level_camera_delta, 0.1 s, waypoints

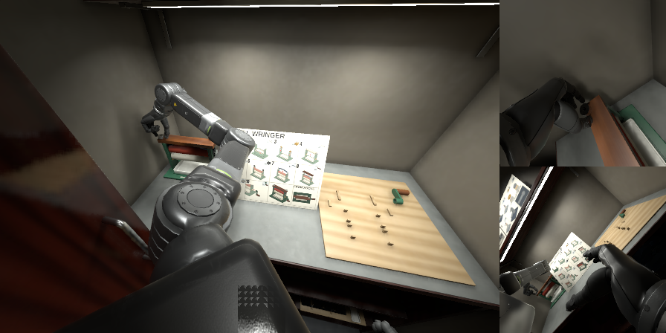R 197 408 -10, -68 -6 73, 73 -3 68, 96, tips 15 -12 123, 21 106 124, 4 106 125, -13 107 122, -28 104 102. L -388 378 639, -8 100 2, 97 8 -24, 19, tips 15 -23 124, 15 -71 126, 6 -43 74, -10 -40 65, -21 -39 57. Base. Head 63 41. Camera 590, 0 66 75, 100 0 0

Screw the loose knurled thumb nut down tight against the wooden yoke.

R500500500500500500500 L498499499506425499501t500500500i500500500m500499499r500500501l500500502 B500500500 E497500
